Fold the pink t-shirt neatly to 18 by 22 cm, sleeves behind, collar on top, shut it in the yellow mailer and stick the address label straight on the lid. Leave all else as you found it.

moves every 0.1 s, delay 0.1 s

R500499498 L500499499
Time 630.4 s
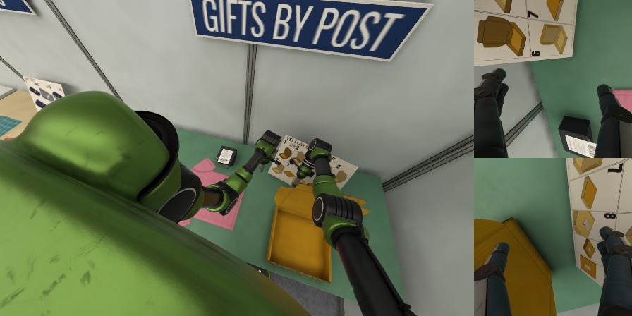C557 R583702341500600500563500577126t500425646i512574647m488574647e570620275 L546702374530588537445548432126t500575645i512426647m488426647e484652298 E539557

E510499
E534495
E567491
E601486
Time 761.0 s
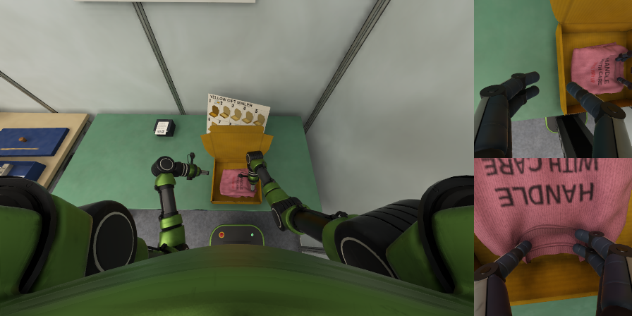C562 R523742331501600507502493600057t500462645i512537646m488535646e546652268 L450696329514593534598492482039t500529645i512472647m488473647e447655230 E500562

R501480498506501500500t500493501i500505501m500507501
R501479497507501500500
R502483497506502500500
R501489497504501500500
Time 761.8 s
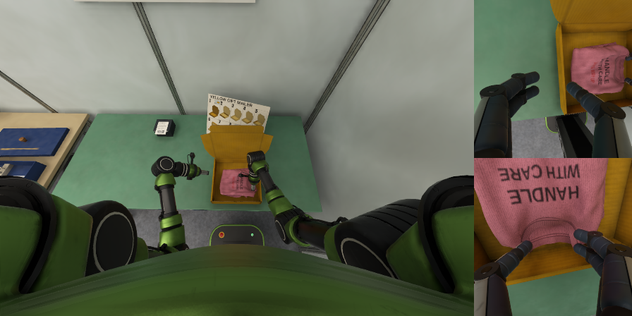C562 R523734330501599516503484599060t500461645i512538647m488538647e549654259 L450696330514593534598492482039t500529645i512472647m488473647e447655231 E500562

R500498499
R500497498501500500500
R499494497503500500500
R499491495504500500500
R498487494506500500500
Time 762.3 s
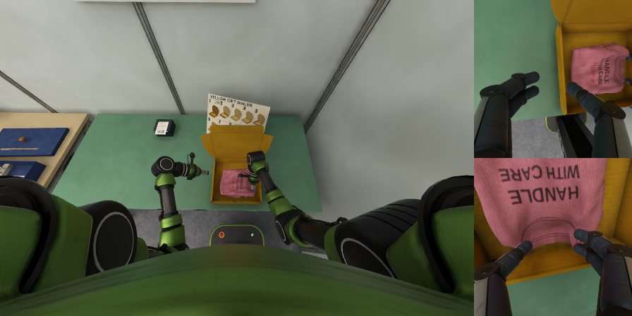C562 R523733330501599517503483599060t500461645i512538647m488538647e549655258 L450696330514593534598492482039t500529645i512472647m488473647e447655230 E500562

R498483493507499500500
R497480492509499500500
R496476492511499500500
R495473491513499500500
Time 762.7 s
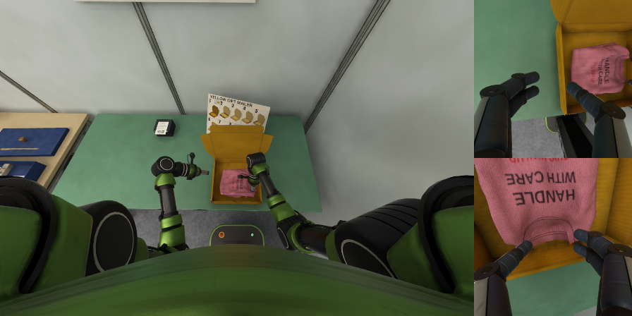C562 R522728329501597524502476597060t500461645i512538647m488538647e551655252 L450696330514593534598492482039t500529645i512472647m488473647e447655231 E500562

R495470492514499500500
R495468493515499500500
R495467496515500500500t500499500i500501500m500501500
R495467498515500500500
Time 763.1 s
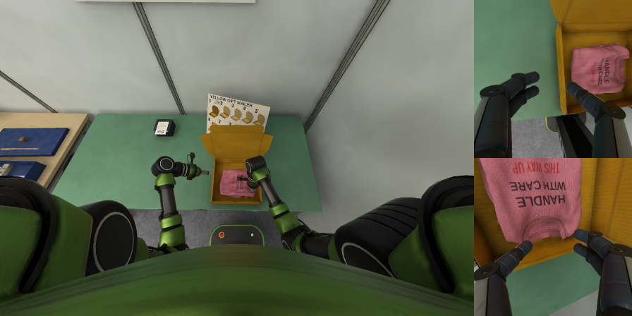C562 R521720327501593537501463593060t500461645i512538647m488538647e554656243 L450696330514593534598492482039t500529645i512472647m488473647e447655231 E500562

R495467499515500500500t500498500i500502500m500502500
R495468500516500500500
R495468500516500500500t500498500i500502500m500502500
R495468501516500500500
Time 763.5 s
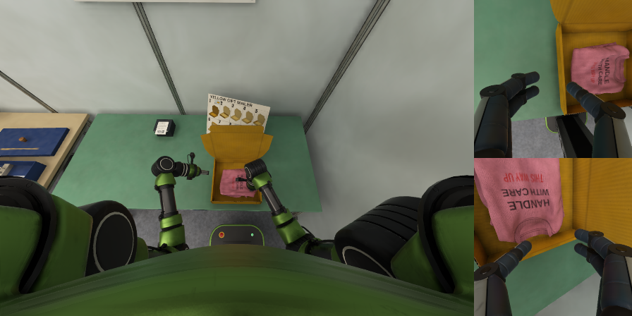C562 R519710327501586551501449586063t500460645i512539647m488539647e557656236 L450696330514593534598492482039t500529645i512472647m488473647e447655231 E500562

R494468501516500500500t500498500i500502500m500502500
R493468502516500500500
R493469502516500500500
R492468503516500500500i500501500m500501500
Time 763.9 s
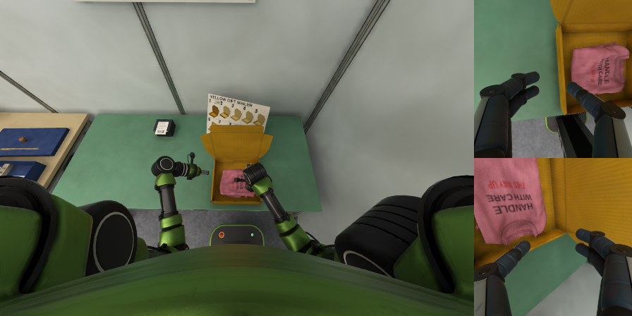C562 R517700328501576565501435576066t500458645i512541647m488541647e561655231 L450696330514593534598492482039t500529645i512472647m488473647e447655231 E500562

R492468503516500500500t500499500i500502500m500502500
R492467503516500500500
R492466504516500500500t500498500
R491466505515500500500
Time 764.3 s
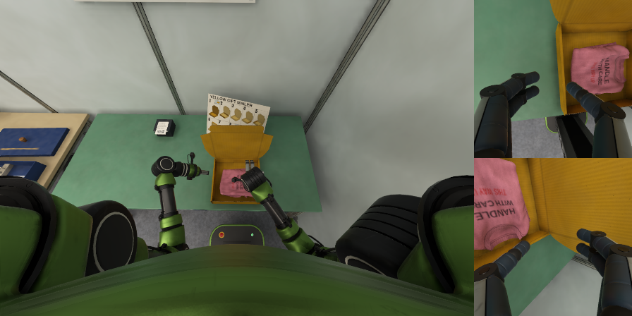C562 R515690330502564577501423564068t500457645i512542647m488542647e564655229 L450696330514593534598492482039t500529645i512472647m488473647e447655231 E500562

R491465506514500500500i500501500m500501500
R491464508512500500500
R491463511511499500500t500499500i500501500m500501500
R492462514510500500500i500501500m500501500
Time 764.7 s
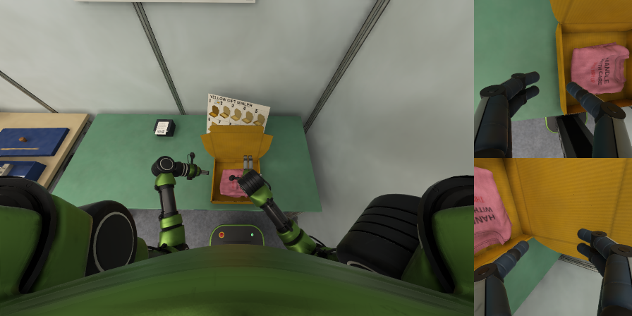C562 R512679332502552586501414552070t500456645i512543647m488543647e566654229 L450696330514593534598492482039t500529645i512472647m488473647e447655231 E500562

R492461517510500500500t500499500
R491460520510500500500i500501500m500501500
R492460522510500500500t500499500i500501500m500501500
R492462523510500500500i500501500
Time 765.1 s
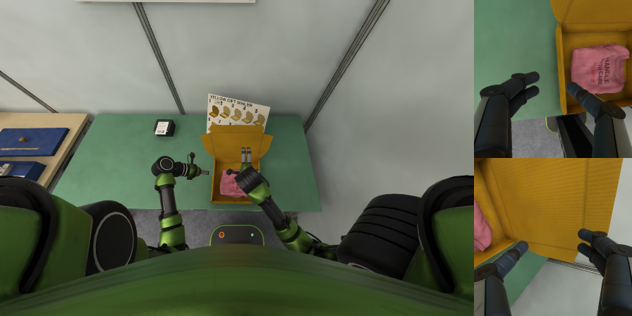C562 R509667337502542591501409542072t500455645i512544647m488544647e563655233 L450696330514593534598492482039t500529645i512472647m488473647e447655231 E500562

R493465522509500500500m500501500
R494468520508500500500
R495472518507500500500t500499500i500501500m500501500
R496476514505500500500
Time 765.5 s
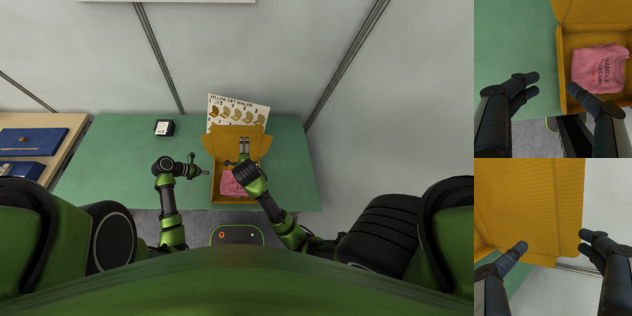C562 R507656344501534594501406534073t500454645i512544647m488544647e558656238 L450696330514593534598492482039t500529645i512472647m488473647e447655231 E500562

R496481512504500500500
R498486508503500500500
R498490505
R499494502502500500500
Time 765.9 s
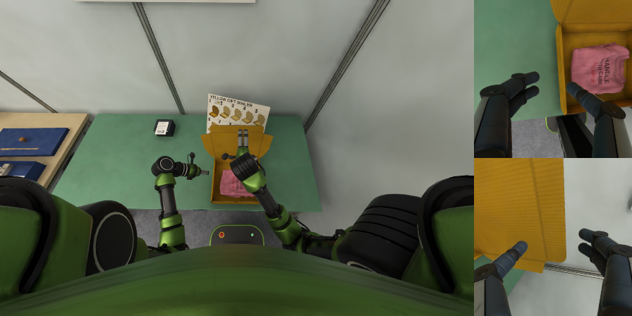C562 R506649349501529596501404529074t500454645i512545647m488545647e554656242 L450696330514593534598492482039t500529645i512472647m488473647e447655231 E500562

hold
hold
hold
hold
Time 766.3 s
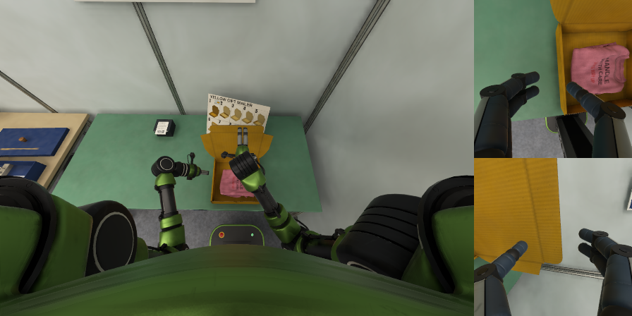C562 R505648350501527596501404527074t500454645i512545647m488545647e554656243 L450696330514593534598492482039t500529645i512472647m488473647e447655231 E500562

R501500502
R501500506i500501500m500501500
R501501512499500500500
R501503518
R501505522
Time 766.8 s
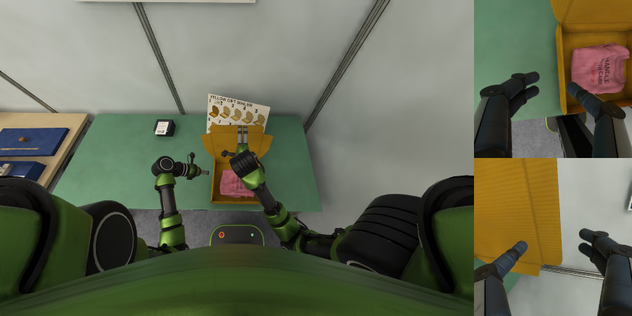C562 R506648352501528596501404528075t500454645i512545647m488545647e553656244 L450696330514593534598492482039t500529645i512472647m488473647e447655231 E500562

R501506523499500500500t500499500
R501507523498500500500
R500507522
R501509520498500500500
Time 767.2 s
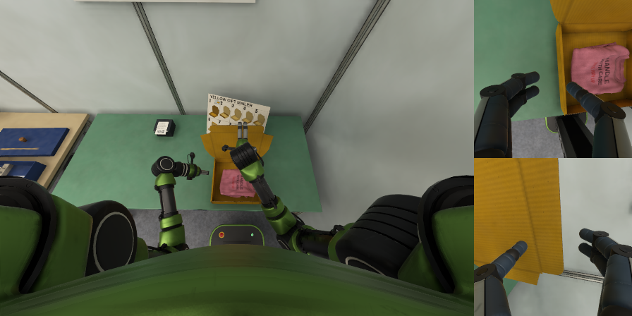C562 R506650359501529596500404529075t500453645i512546647m488545647e550656248 L450696330514593534598492482039t500529645i512472647m488473647e447655231 E500562

R501510519498500500500i500501500m500501500
R501512517497500500500
R500512515497500500500
R500510511
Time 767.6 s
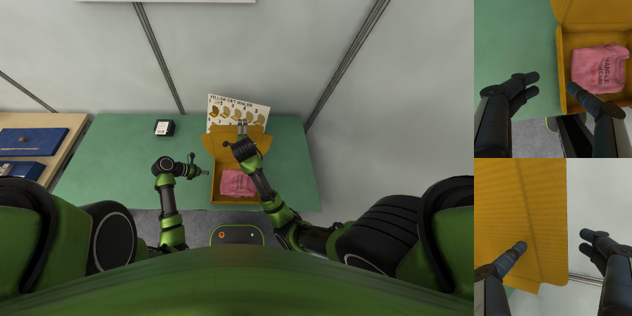C562 R506654366501532595500405532076t500453645i512546647m488546647e548655252 L450696330514593534598492482039t500529645i512472647m488473647e447655231 E500562

R501508507498500500500
R501504504
hold
hold
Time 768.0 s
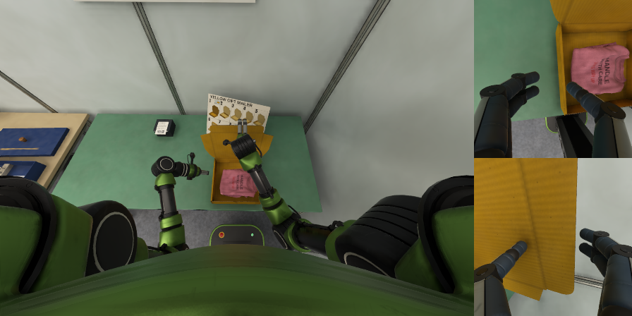C562 R506656368502534594500406534076t500453645i512546647m488546647e547655254 L450696330514593534598492482039t500529645i512472647m488473647e447655231 E500562

hold
R500500499i500499500
R500501499t500503500i500497500m500497500
R500502498t500506500i500496500m500496500
R501504498499500500500t500503500i500497500m500497500
R501505497498500500500t500504500i500495500m500495500
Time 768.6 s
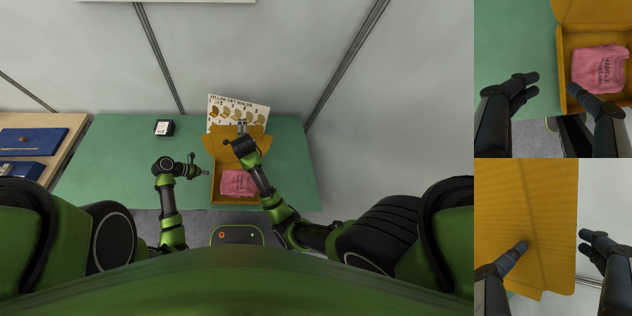C562 R506656369501534594500406534072t500455645i512544647m488544647e547655255 L450696330514593534598492482039t500529645i512472647m488473647e447655231 E500562

R501505497t500505500
R500504497501500500500t500514498i500490499m500490499
R500503496504500500500t500505500i500495500m500495500
R500502495507500500500t500504500i500496500m500496500
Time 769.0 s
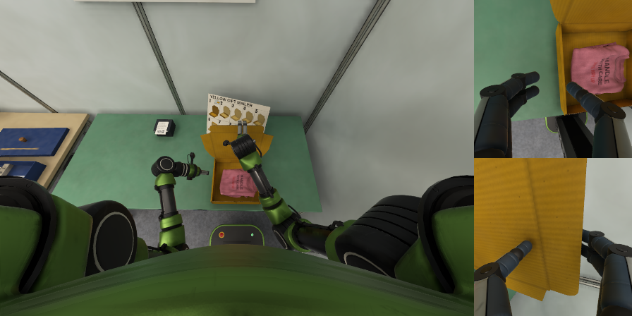C562 R506658368501535594500406535058t500463645i512538647m488538646e547655254 L450696330514593534598492482039t500529645i512472647m488473647e447655231 E500562

R501502494510500500500t500504500i500495500m500495500
R501503493512500500500t500500501i500499500m500499500
R501503494514500500500t500503500i500497500m500497500
R501504494515500500500t500507499i500494499m500494499
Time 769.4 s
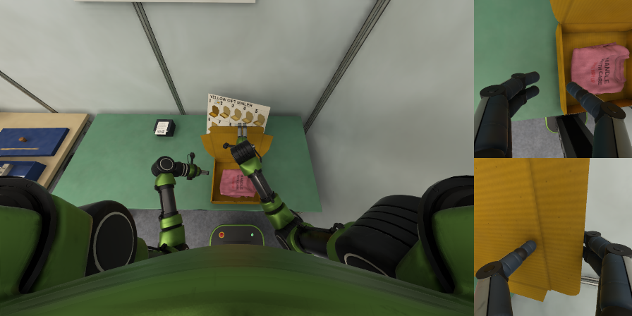C562 R506659367502527596500404527051t500467645i512535647m488535646e549656250 L450696330514593534598492482039t500529645i512472647m488473647e447655231 E500562

R500504494516500500500t500509498i500491499m500491499
R501505494517500500500t500512497i500489498m500489498
R501506494517500500500t500510498
R501507494517500500500t500505500i500492499m500492499
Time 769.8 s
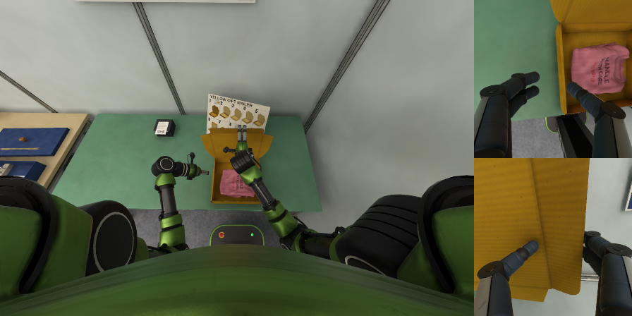C562 R506659366502512599500401512045t500472644i512534646m488534646e553656244 L450696330514593534598492482039t500529645i512472647m488473647e447655231 E500562

R500508494516500500500t500500501i500495500m500495500
R501509494515500500500t500497501i500496500m500496500
R501510494514500500500t500494502i500497500m500497500
R501511493511499500500t500491502i500497500m500497500
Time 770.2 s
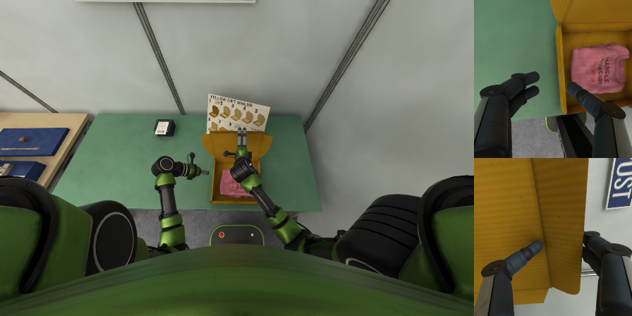C562 R506660364502496600500400496040t500477643i512534647m488534646e556656240 L450696330514593534598492482039t500529645i512472647m488473647e447655231 E500562

R501511493t500490502
R501511492t500491502m500495500
R501512492500500499500t500498501i500498499m500498499
R501513492498500499500t500506499i500494499m500494499
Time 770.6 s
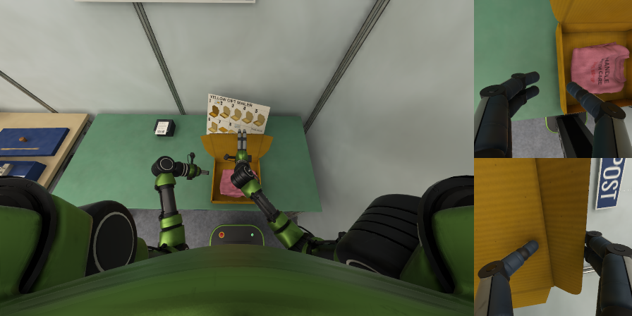C562 R506662362501486599501401486051t500469645i512537647m488537647e559656238 L450696330514593534598492482039t500529645i512472647m488473647e447655231 E500562

R501514492497501499500t500515496i500486498m500487498
R501515492495500500500t500522493i500477496m500478496
R501515492494500500500t500520493i500476496m500477496
R501515493493500500500t500486504i500497501m500497501
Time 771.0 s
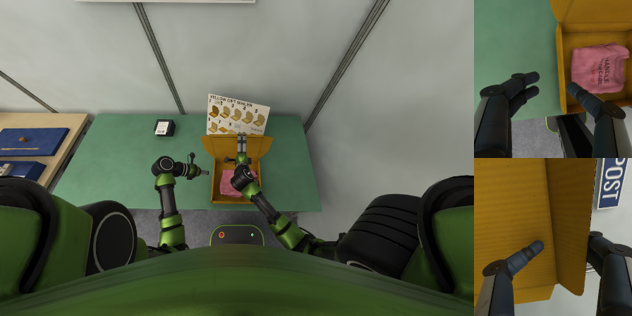C562 R505665360502489599500401489035t500482642i512534646m488534646e560656236 L450696330514593534598492482039t500529645i512472647m488473647e447655231 E500562

R501516494493500500500m500501502
R501515496494500500500
R501511498t500492501
Ri500493500m500493500
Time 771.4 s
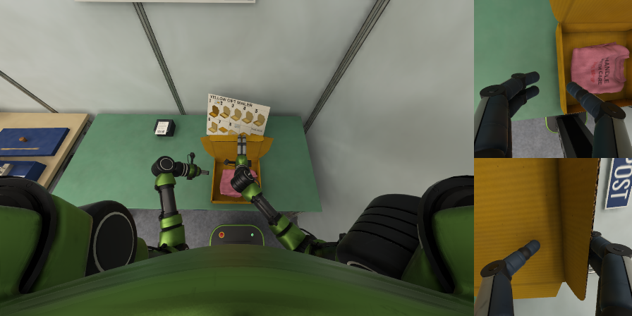C562 R505668358501495600501400495050t500470645i512537647m488537647e560656236 L450696330514593534598492482039t500529645i512472647m488473647e447655231 E500562

Ri500490499m500490499
Ri500488499m500488499
R500500500500500500500i500487498m500486498
Ri500485498m500485498
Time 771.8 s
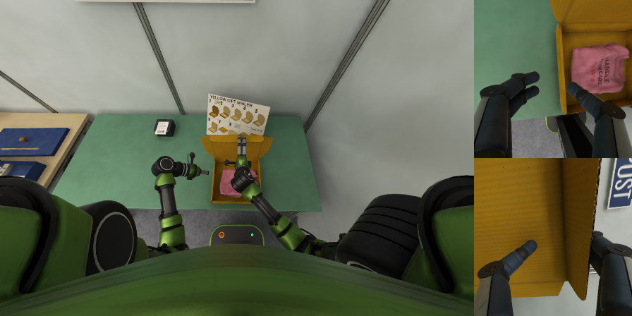C562 R505669358501496600501400496054t500468645i512539648m488539648e560656236 L450696330514593534598492482039t500529645i512472647m488473647e447655231 E500562

Ri500485498m500484498
Ri500486498m500485498
Ri500486497m500486497
Rt500499500
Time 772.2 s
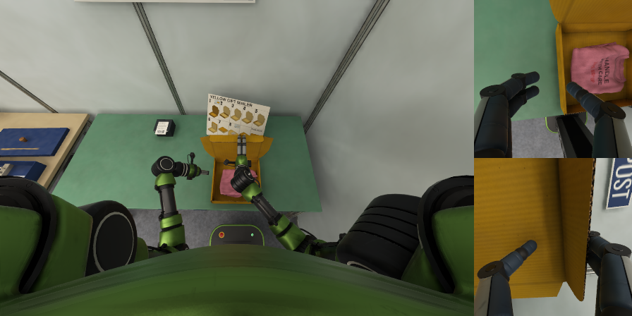C562 R505668358501495600501400495050t500468645i512534647m488534647e560656236 L450696330514593534598492482039t500529645i512472647m488473647e447655231 E500562

R501502500m500487497
R501500500
R501496500498500499500
R501492499498501499500
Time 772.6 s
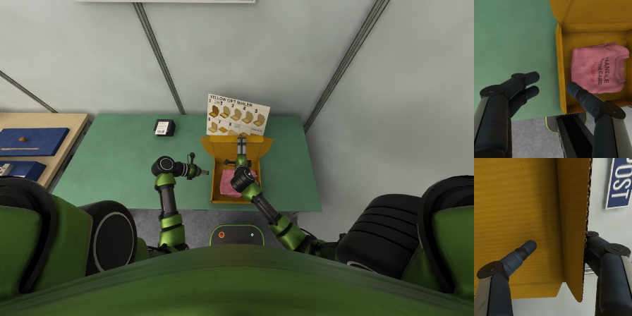C562 R505667358501495600501400495048t500467645i512531646m488532646e560656236 L450696330514593534598492482039t500529645i512472647m488473647e447655231 E500562

R501489498
R501487497498501499500i500492499
R501485496i500494499m500494499
R501484495i500497500m500497500
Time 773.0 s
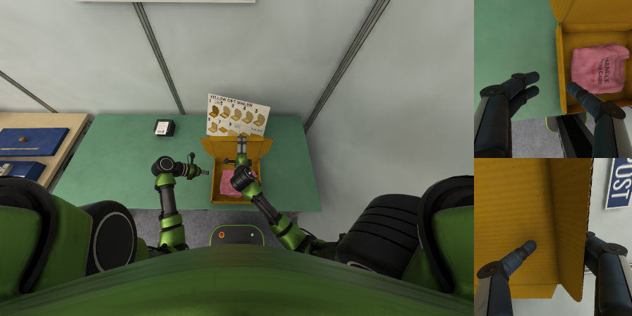C562 R505664357502497600500400497042t500467645i512526645m488526645e560656235 L450696330514593534598492482039t500529645i512472647m488473647e447655231 E500562

R501485495i500500501m500500501
R501487495i500504501m500504501
Ri500507501m500507501
R500495497i500507501m500507501
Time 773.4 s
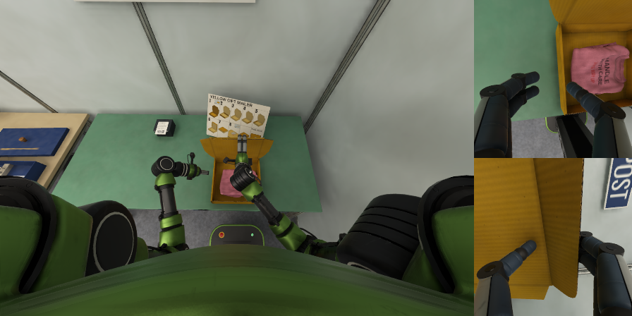C562 R506660356502498600500400498040t500467645i512524646m488524646e560656235 L450696330514593534598492482039t500529645i512472647m488473647e447655231 E500562

Rm500505501
Ri500503500m500503500
hold
Rm500501500
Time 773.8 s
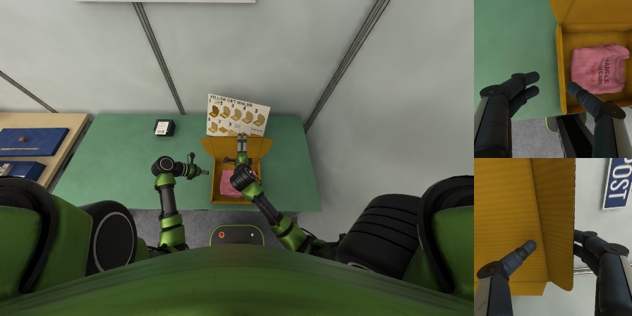C562 R506659356502498600500400498047t500467645i512531647m488531647e561656235 L450696330514593534598492482039t500529645i512472647m488473647e447655231 E500562

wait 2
R501501498501500500500
R500502497
R500504496
R500506495502500500500
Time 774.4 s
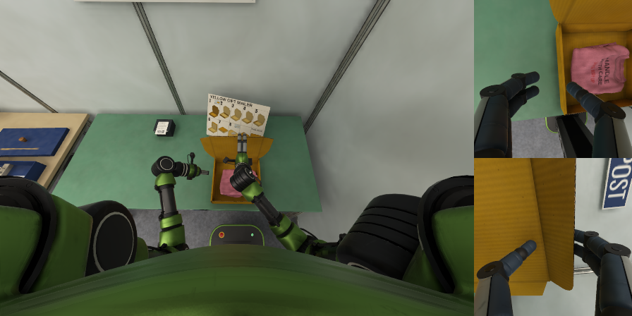C562 R505659356502497600500400497049t500467645i512532646m488532647e561656235 L450696330514593534598492482039t500529645i512472647m488473647e447655231 E500562

R501508495
R501509495502500500500
R501509496m500499500
R501510497502500500500
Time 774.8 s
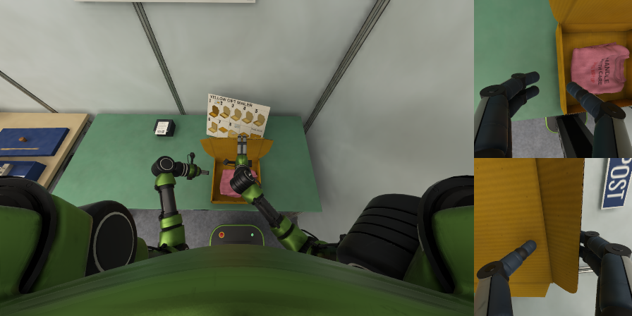C562 R505661355502495600500400495049t500467645i512533646m488533647e562655234 L450696330514593534598492482039t500529645i512472647m488473647e447655231 E500562

R501511498i500498500
R500511499m500498500
R500512500501500500500
R500512501i500497500
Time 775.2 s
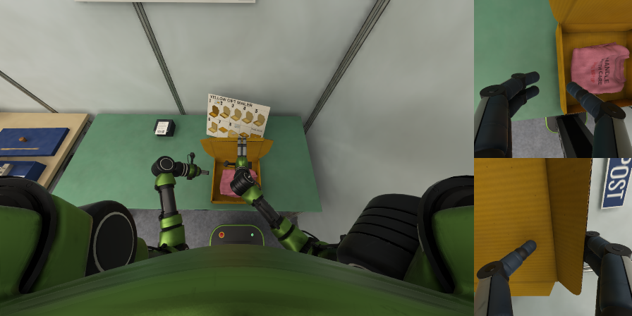C562 R506664354502494600500400494050t500467645i512534647m488534647e562655234 L450696330514593534598492482039t500529645i512472647m488473647e447655231 E500562

R500513501m500496499
R501513501501500500500i500495500
R501514502i500494500m500494499
R501514503i500492499m500492499
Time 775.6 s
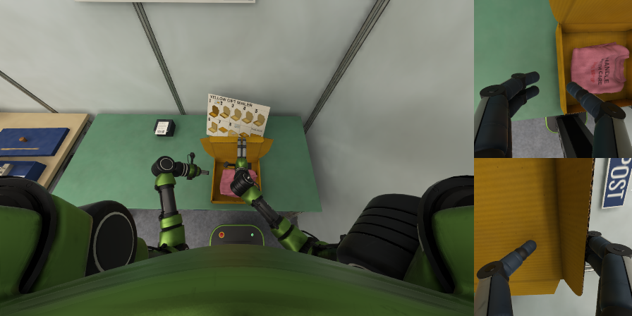C562 R505668355502492600500400492053t500467645i512537647m488537647e562655234 L450696330514593534598492482039t500529645i512472647m488473647e447655231 E500562

R501514504i500491499m500490499
R501514505500500500500i500489498m500489499
R501513506i500488498m500488499
R501513506i500488498m500488498
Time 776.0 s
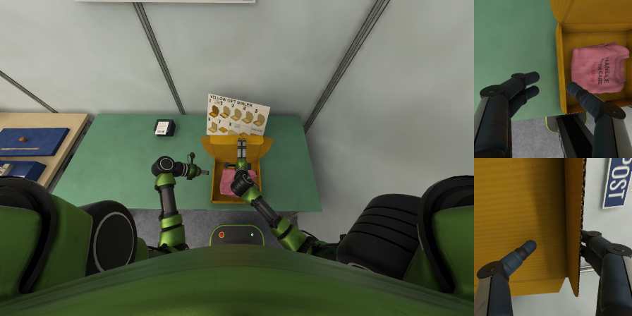C562 R505671356502491600500400491052t500467645i512536647m488536647e562655235 L450696330514593534598492482039t500529645i512472647m488473647e447655231 E500562

R501513507500500500500i500488498m500488498
R501513507i500488498m500488498
R501512508
R501511508500500500500i500489498m500489498
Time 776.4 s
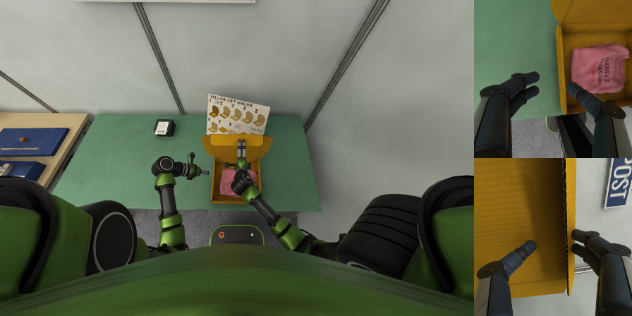C562 R506674358502491600500400491049t500467645i512533647m488533647e561656235 L450696330514593534598492482039t500529645i512472647m488473647e447655231 E500562

R501511507i500489498m500489498
R501509505
R501508504
Ri500492498
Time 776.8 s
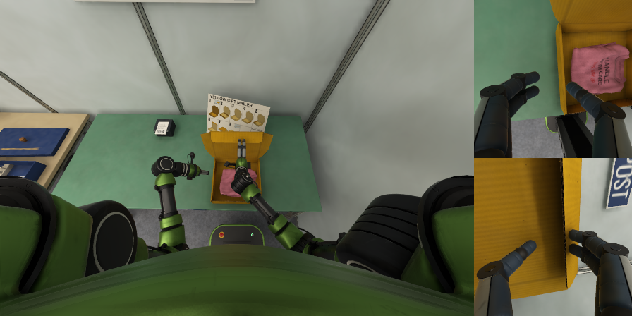C562 R506676360502490599500400490046t500467645i512530646m488530646e559656237 L450696330514593534598492482039t500529645i512472647m488473647e447655231 E500562

Rm500493499
Ri500494499m500494499
Ri500496499m500496499
Ri500497500m500497500
Ri500498500m500498500
Ri500499500m500498500
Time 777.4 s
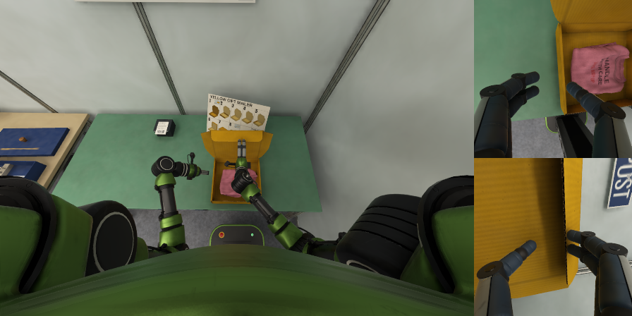C562 R506677361502490600500400490044t500467645i512528646m488528646e559656237 L450696330514593534598492482039t500529645i512472647m488473647e447655231 E500562

R500499498m500499500
R500496496i500499500
R500492492499500500500i500499500m500499500
R500489490i500499500m500499500
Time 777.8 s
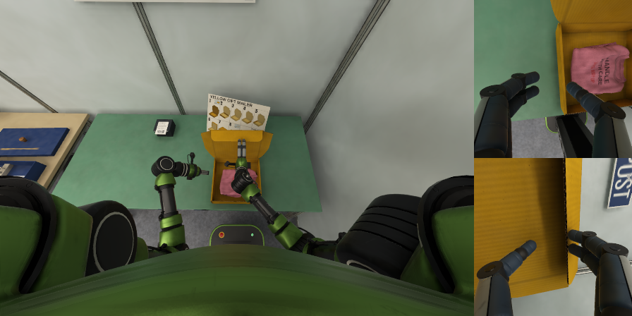C562 R506677360502491600500400491046t500467645i512530646m488530647e559656237 L450696330514593534598492482039t500529645i512472647m488473647e447655231 E500562

R500486489498500500500i500500499m500499499
R501484490498500500500m500499499
R500481492498500500500m500499499
R500480494498500500500m500499500
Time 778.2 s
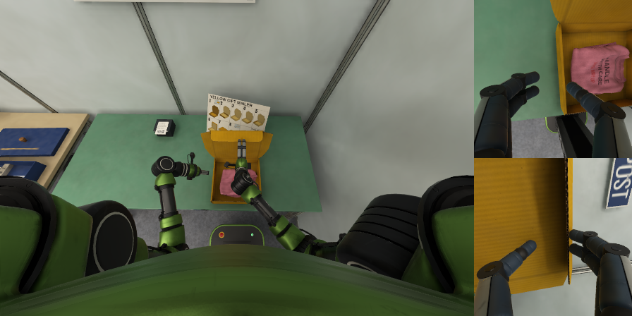C562 R506673358502492600500400492047t500467645i512531646m488531646e561656235 L450696330514593534598492482039t500529645i512472647m488473647e447655231 E500562

R500480495498500500500i500500501
R500482495498500500500m500499500
R500484494498500500500m500499500
R500486492498500500500i500501500m500501500
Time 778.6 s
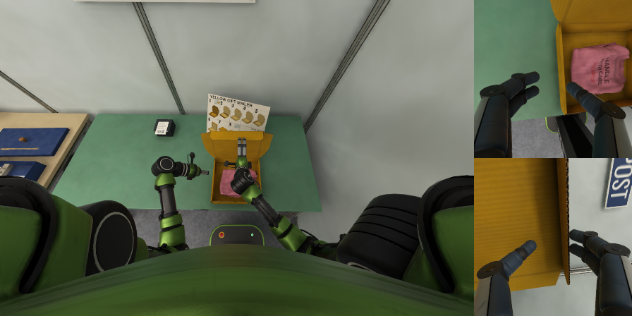C562 R506667356502495600500400495047t500467645i512531647m488531646e561655234 L450696330514593534598492482039t500529645i512472647m488473647e447655231 E500562

R501489489498500500500
R501491486498500500500
R501493482498500500500
R500494480498500500500
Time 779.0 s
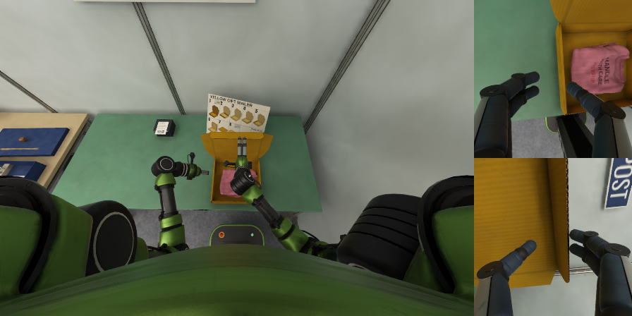C562 R506664353502497600500400497048t500467645i512532647m488532646e562655233 L450696330514593534598492482039t500529645i512472647m488473647e447655231 E500562

R500495482
R500497486
R500498491
hold
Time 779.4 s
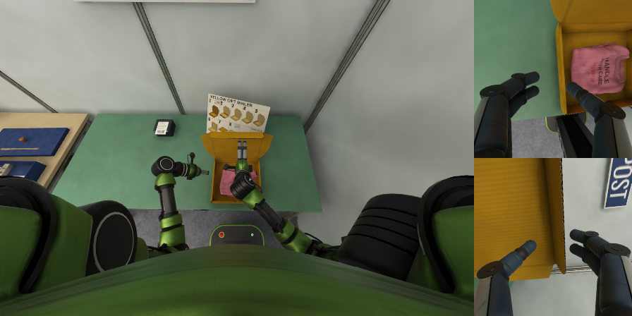C562 R506663348501499600500400499048t500467645i512532647m488532646e565655231 L450696330514593534598492482039t500529645i512472647m488473647e447655231 E500562

hold
hold
R501500498 Lt500501500i500499500m500499500
R502500498t500499500i500501500m500501500 L500499500501501501500
R504500497499499500500 L500497501502502502500t500501500i500499500m500499500
